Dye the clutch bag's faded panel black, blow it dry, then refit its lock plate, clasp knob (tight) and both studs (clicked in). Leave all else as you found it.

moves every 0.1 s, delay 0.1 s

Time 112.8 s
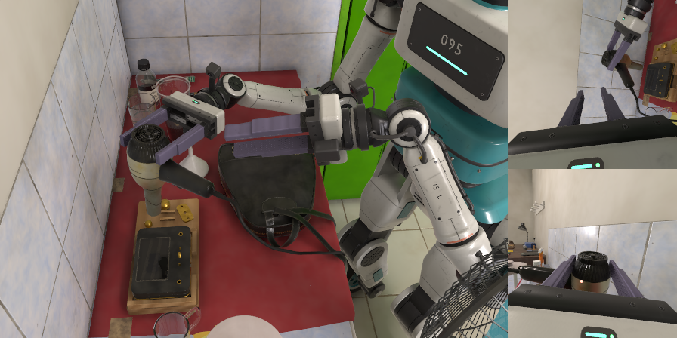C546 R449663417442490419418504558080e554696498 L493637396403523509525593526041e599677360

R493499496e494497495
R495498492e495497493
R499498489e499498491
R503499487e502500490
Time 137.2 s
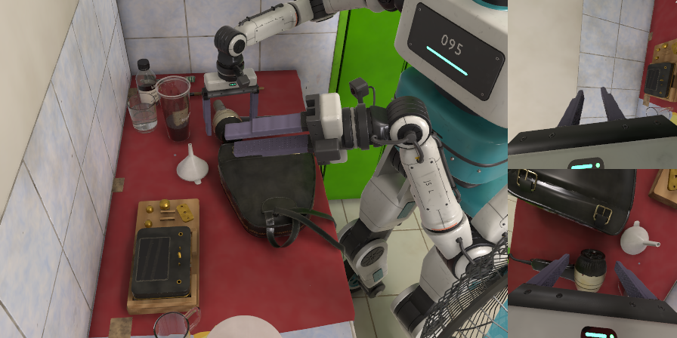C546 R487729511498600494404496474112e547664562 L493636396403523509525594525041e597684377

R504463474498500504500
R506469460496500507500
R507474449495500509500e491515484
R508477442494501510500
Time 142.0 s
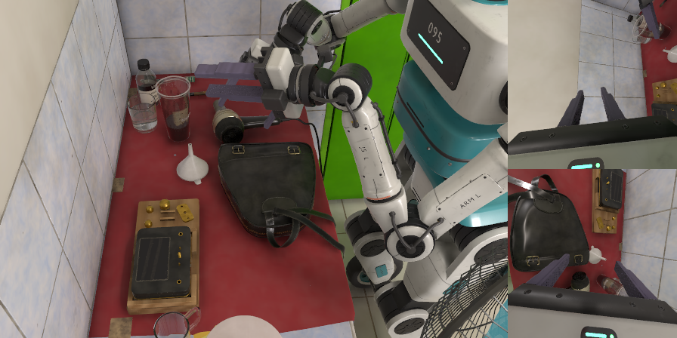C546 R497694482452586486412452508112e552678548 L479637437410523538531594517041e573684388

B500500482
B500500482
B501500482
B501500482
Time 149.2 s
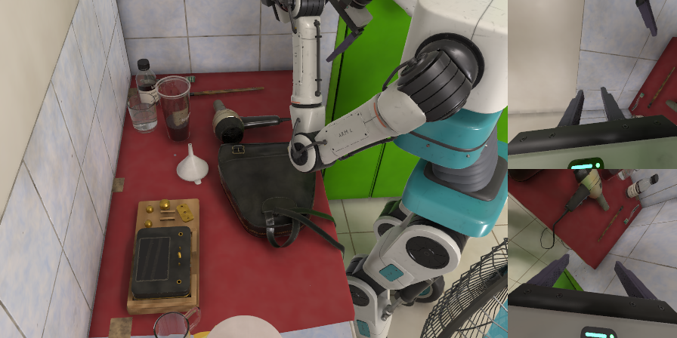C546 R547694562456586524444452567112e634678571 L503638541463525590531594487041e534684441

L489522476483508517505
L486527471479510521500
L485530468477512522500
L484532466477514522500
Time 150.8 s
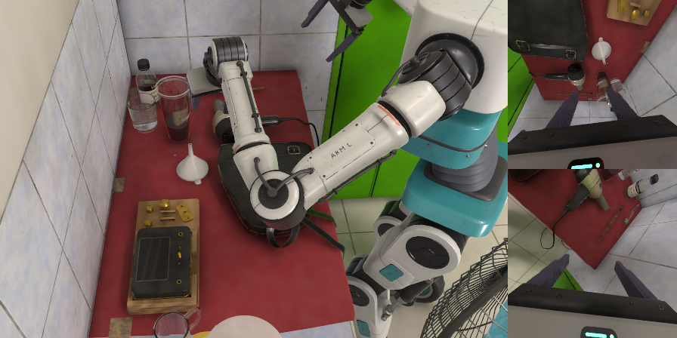C546 R547694562456586524444452567112e634678571 L476689484481584551405498469069e513658383

L484530464482530510500
L484530464483530508500
L485529463483531507500
L485529463484532506500
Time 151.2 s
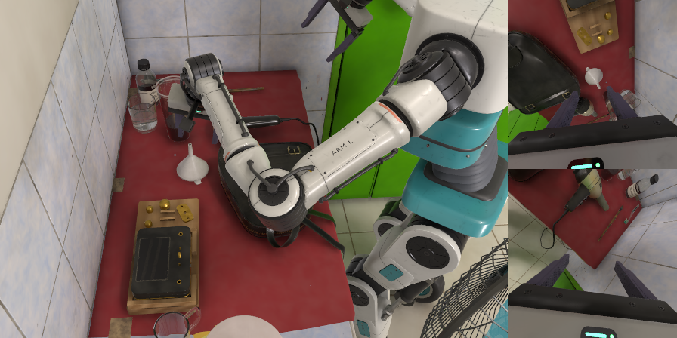C546 R547694562456586524444452567112e634678571 L469702468488593534403482516069e512654380

L485529464484532504500
L485530465485532503500
L486530466486533502500
L489530471487531500500
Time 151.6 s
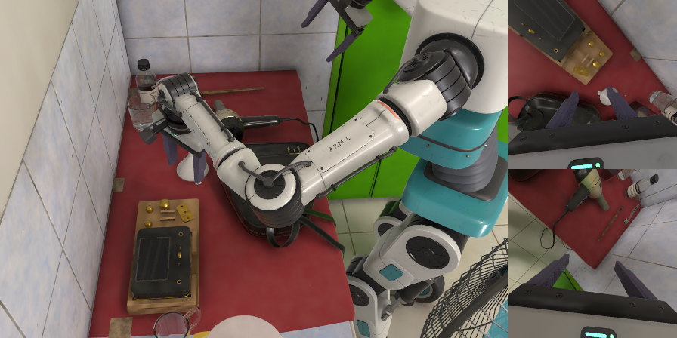C546 R547694562456586524444452567112e634678571 L463715452496599516424487563069e511652381

L491527479489527499500
L495522489492520500500
L498515495495513500500
L500507498497506500500
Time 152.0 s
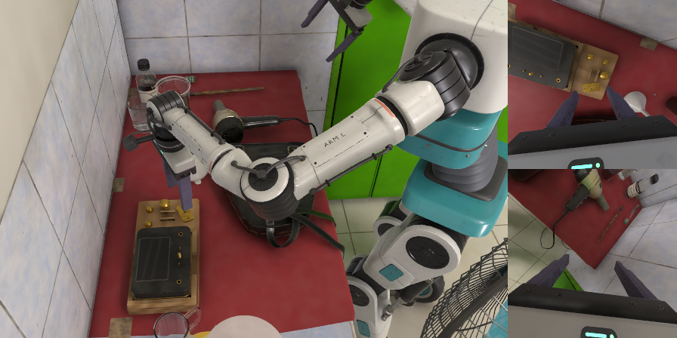C546 R547694562456586524444452567112e634678571 L460726444500600502451498587069e509654386

L500502499
hold
hold
hold
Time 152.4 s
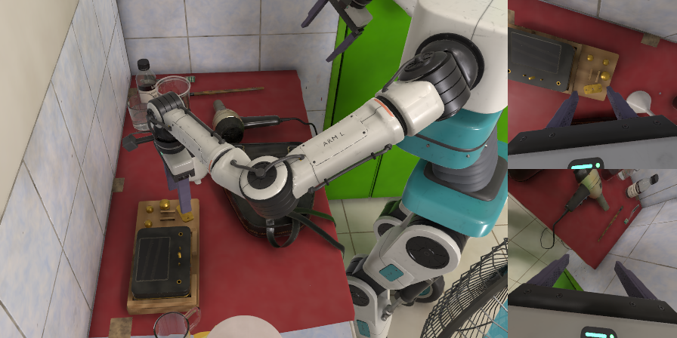C546 R547694562456586524444452567112e634678571 L459727444500600500454500589069e509655387

hold
hold
hold
hold
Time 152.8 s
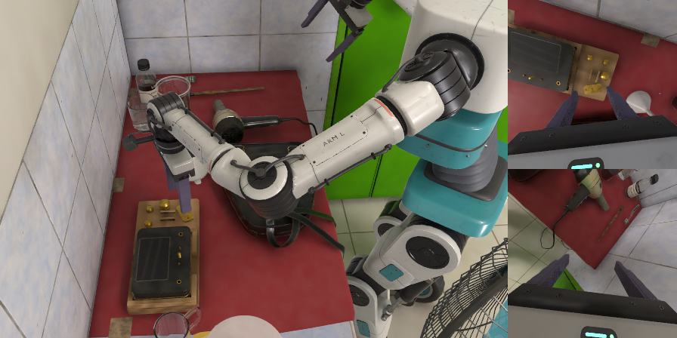C546 R547694562456586524444452567112e634678571 L459727444500600500454500589069e509655387

L501506500500500500496
L501514500
L502522501
L502527502
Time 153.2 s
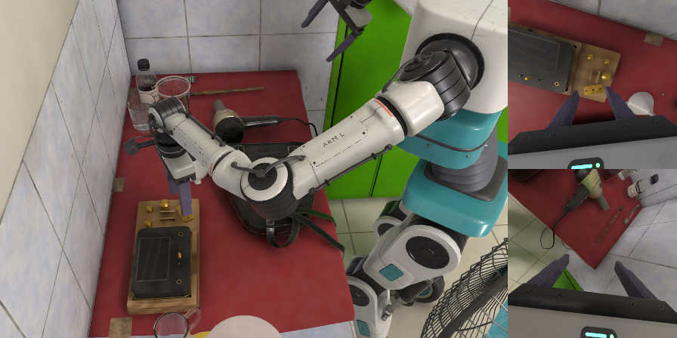C546 R547694562456586524444452567112e634678571 L460731444500600500454500589065e510656388

L501525501
L501518501
L500511500
L500506499
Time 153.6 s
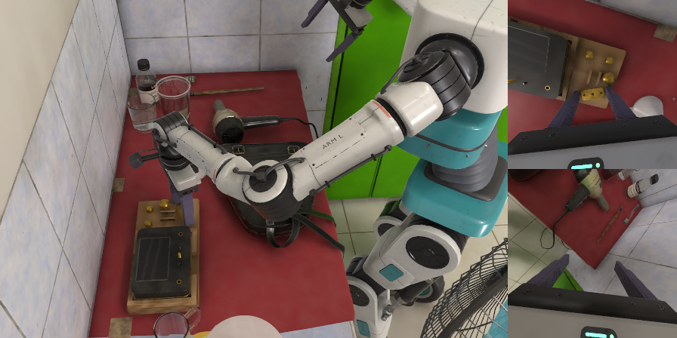C546 R547694562456586524444452567112e634678571 L461741444500600500454500589065e511659390

hold
hold
L500501500500500500460
L500501500500500500460
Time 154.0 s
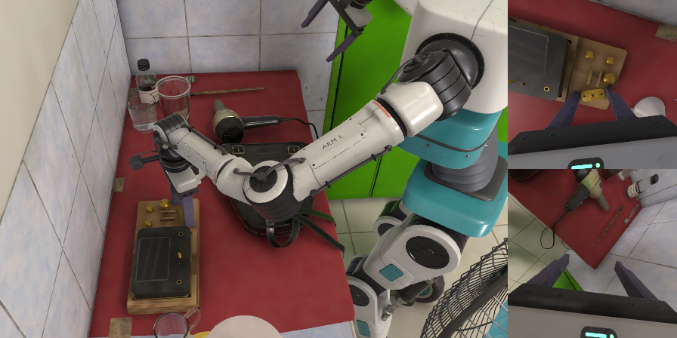C546 R547694562456586524444452567112e634678571 L460742444500600500454500589065e511660390

L500500500500500500460
hold
L500501500500500500460
L500501500500500500490
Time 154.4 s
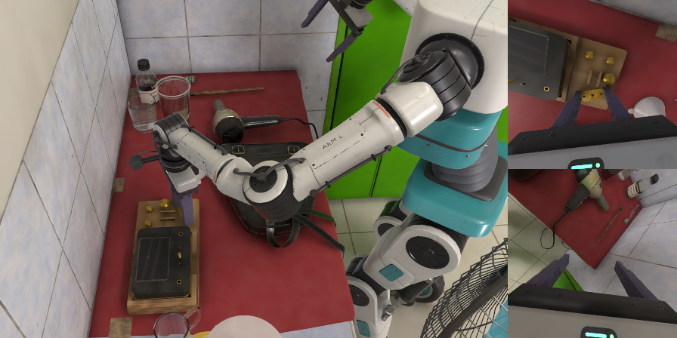C546 R547694562456586524444452567112e634678571 L460742444500600500454500589055e511660390

L500501500500500500490
L500501500500500500490
hold
hold
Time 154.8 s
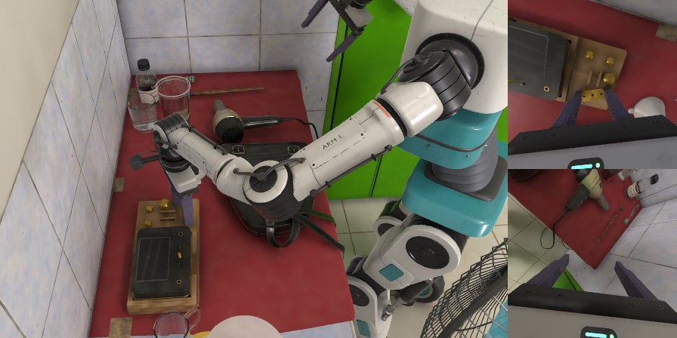C546 R547694562456586524444452567112e634678571 L460742444500600500454500589055e511660390

hold
hold
hold
hold
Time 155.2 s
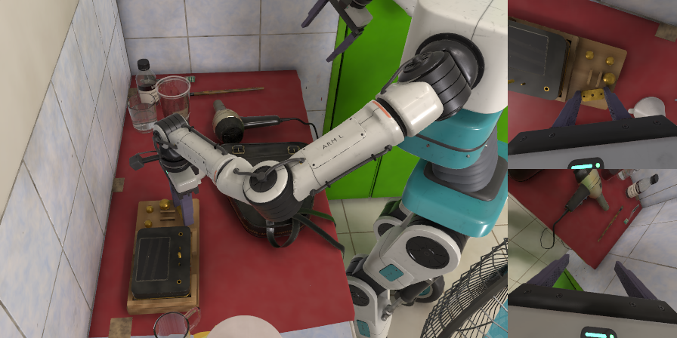C546 R547694562456586524444452567112e634678571 L460742444500600500454500589055e511660390

hold
L500494500
L500486500
L499474500
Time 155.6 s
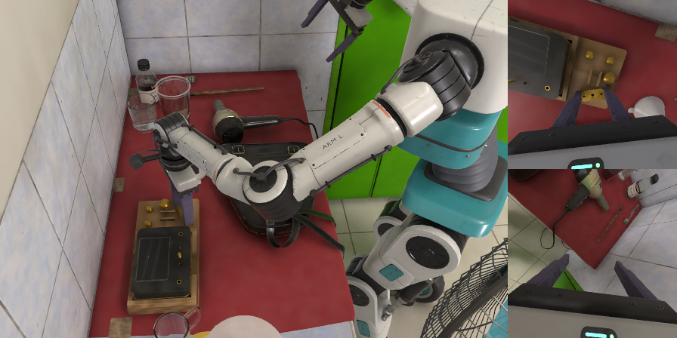C546 R547694562456586524444452567112e634678571 L460740444500600500454500589055e511660390

L500467497500501500500
L501470488500504500500
L501478477500508499500
L501488464500511499500
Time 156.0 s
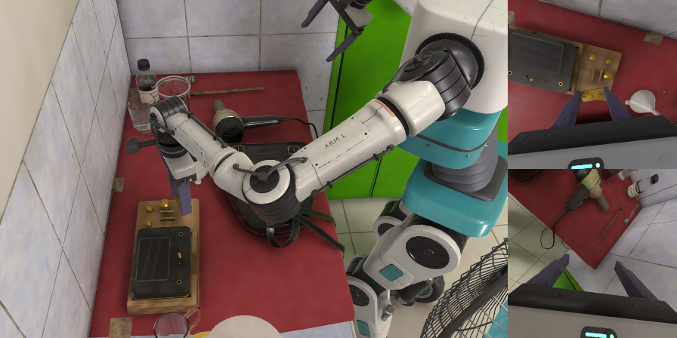C546 R547694562456586524444452567112e634678571 L461728440499600500458500591055e510655385

L502496455500513500500
L502500451500515500500
L502500452500515499500
L501500456500513499500
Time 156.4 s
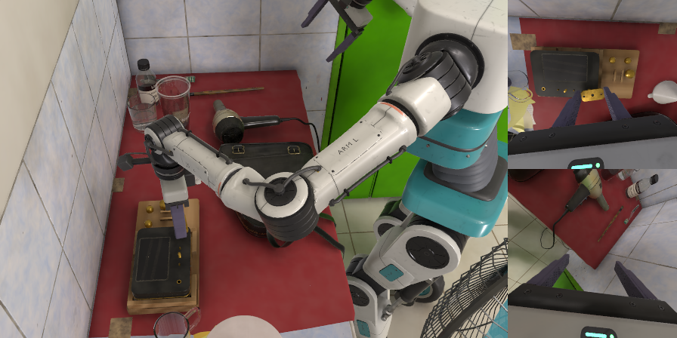C546 R547694562456586524444452567112e634678571 L461726421500600500478500597055e515648372

L501500461500512500500
L501500474500508500500
L501500487500504500500
L500500495
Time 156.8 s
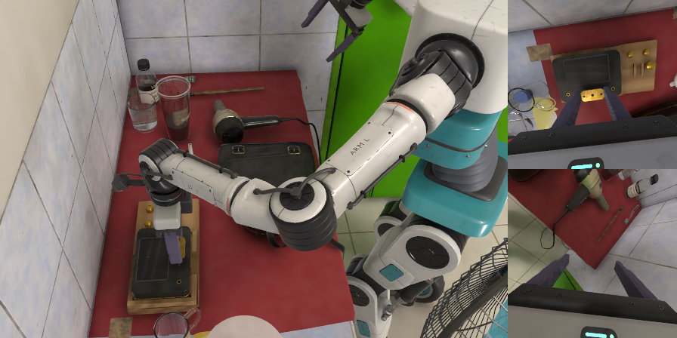C546 R547694562456586524444452567112e634678571 L462726407500600501492500600055e520641363

hold
hold
hold
hold
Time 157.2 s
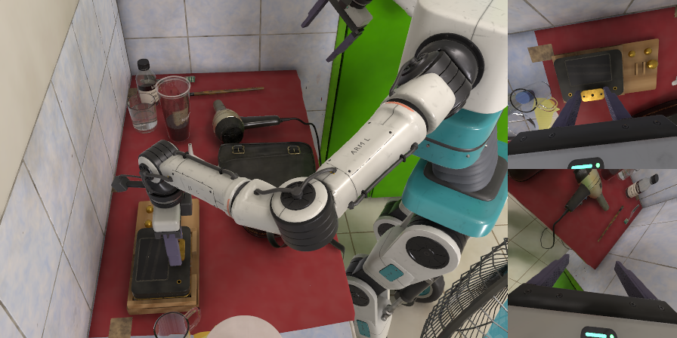C546 R547694562456586524444452567112e634678571 L462726406500600500493500600055e520641362

hold
hold
L500501500
L501502500
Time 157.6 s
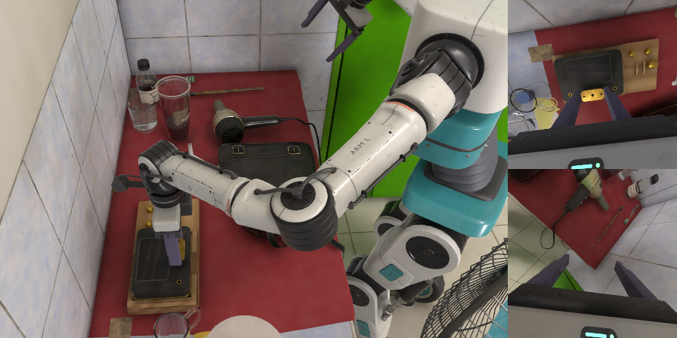C546 R547694562456586524444452567112e634678571 L462726406500600500493500600055e520641362

L501504499
L500505499
L500505500
L500504500
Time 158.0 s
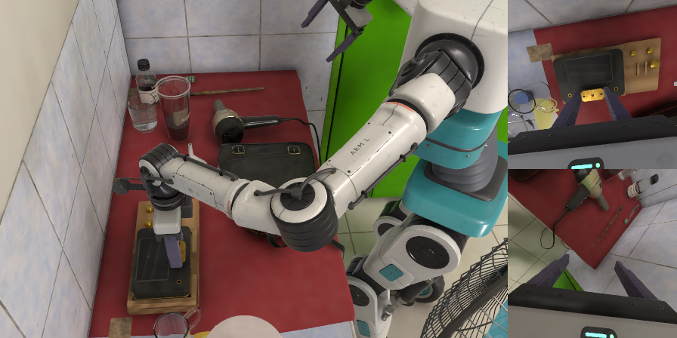C546 R547694562456586524444452567112e634678571 L462728406500600500493500600055e520641362

L500504500
L500505500
L500505500
L500505500
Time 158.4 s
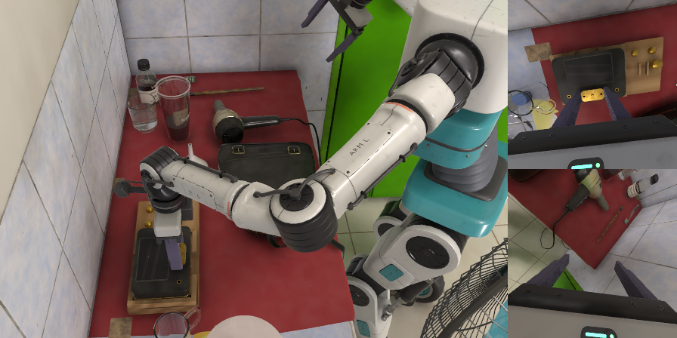C546 R547694562456586524444452567112e634678571 L462730406500600500493500600055e520642363

L500505500
L500504500
L500503500
hold
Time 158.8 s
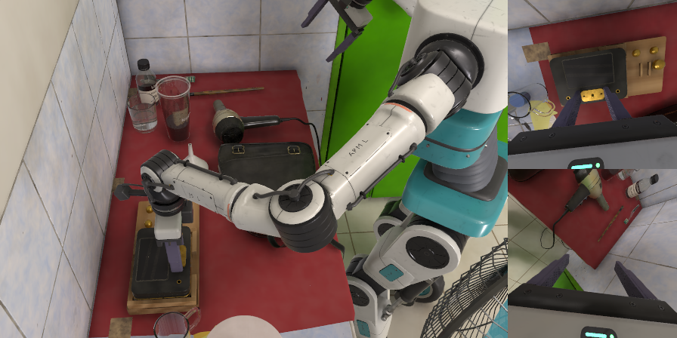C546 R547694562456586524444452567112e634678571 L462732406500600500493500600055e520643363

hold
hold
hold
L500501500
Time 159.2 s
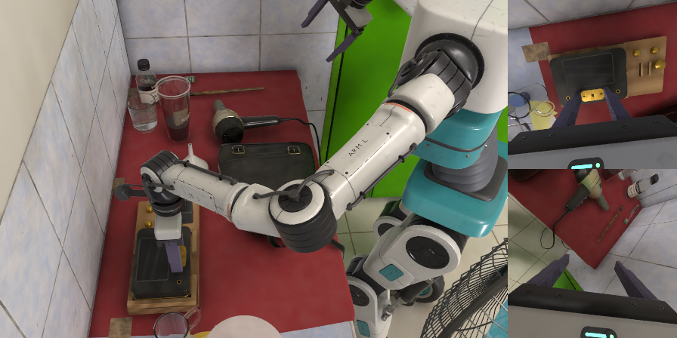C546 R547694562456586524444452567112e634678571 L462732406500600500493500600055e520643363

hold
L500502500
hold
L501502500
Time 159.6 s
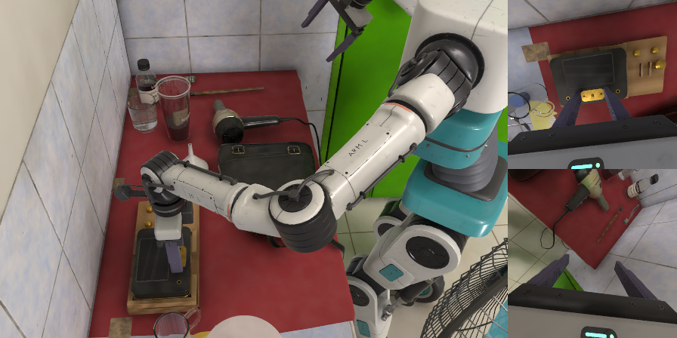C546 R547694562456586524444452567112e634678571 L462732406500600500493500600055e520643363

hold
L500500500
hold
hold
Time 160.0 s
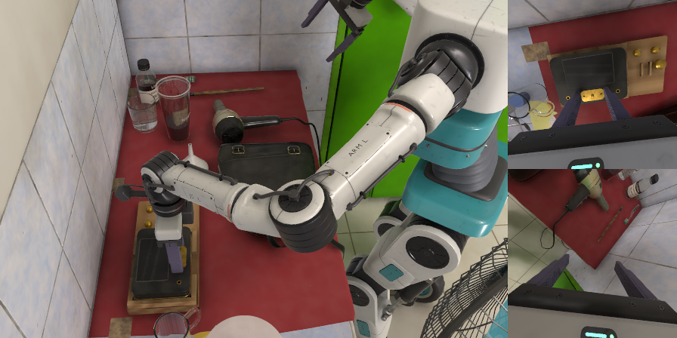C546 R547694562456586524444452567112e634678571 L462732406500600500493500600055e520643363

hold
hold
hold
L500500500500500500510
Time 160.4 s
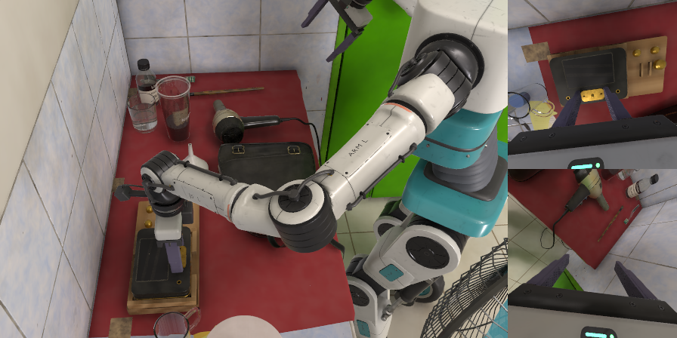C546 R547694562456586524444452567112e634678571 L462732406500600500493500600055e520643363

L500500500500500500507
hold
L500501500
hold
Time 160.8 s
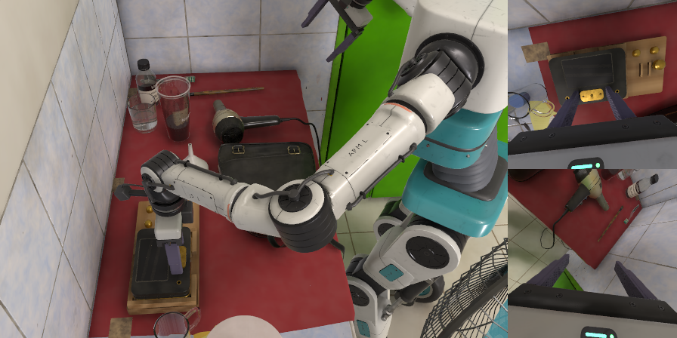C546 R547694562456586524444452567112e634678571 L462732406500600500493500600062e520643363

L500498500
L500493500
L499487502500497500500
L498483506500493500492
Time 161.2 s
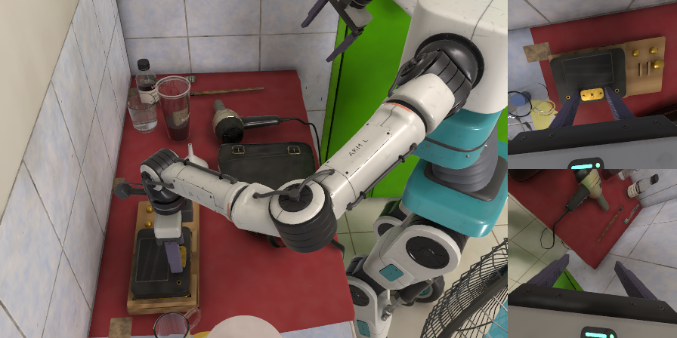C546 R547694562456586524444452567112e634678571 L462730406500600500492500600062e520643363

L496485513500486500500
L494492520500478500494
L492498525500472500500
L492500527500470500494
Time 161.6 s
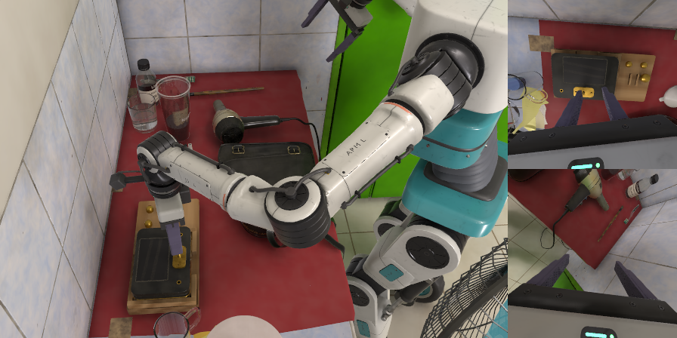C546 R547694562456586524444452567112e634678571 L460725412500600500467500594048e518644366

L492500528500469500500
L491500527500469500490
L491501527500469500500
L492501528500468500500
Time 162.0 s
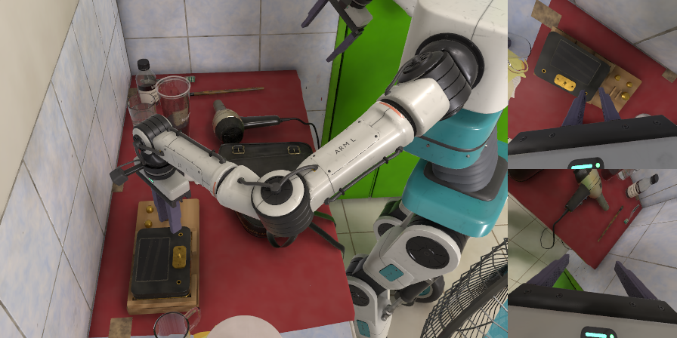C546 R547694562456586524444452567112e634678571 L456725424500600500428500569032e514650375

L492501528500468501500
L492500527499469501500
L492501527500469500500
L492501528500469500500
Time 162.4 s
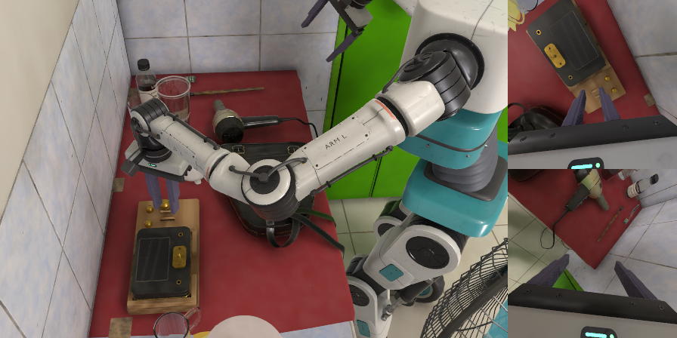C546 R547694562456586524444452567112e634678571 L453725437500600500404500528032e510655386

L492500527500470500500
L492500525500472500500
L494500518500478501500
L497501511500487501500
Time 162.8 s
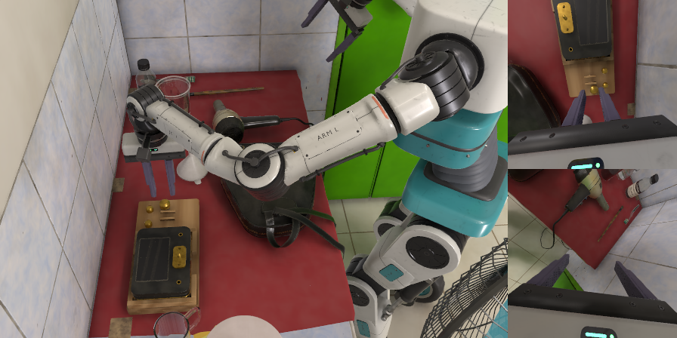C546 R547694562456586524444452567112e634678571 L449726448501600500401501484032e507657399

L498500505500494500500
hold
hold
hold
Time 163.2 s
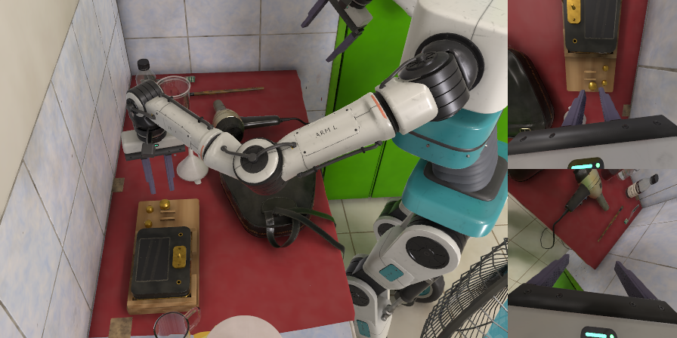C546 R547694562456586524444452567112e634678571 L449725450500600500403500476032e506657402

hold
L500507500
L501514500
L501522500
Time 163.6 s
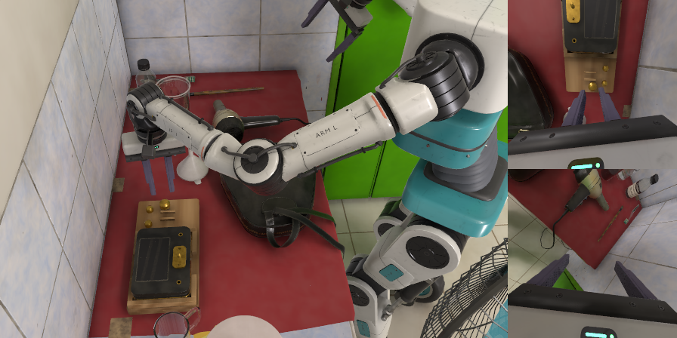C546 R547694562456586524444452567112e634678571 L449728450500600500403500476032e506658402

L500527500
L501525500
L501518500
L499510499
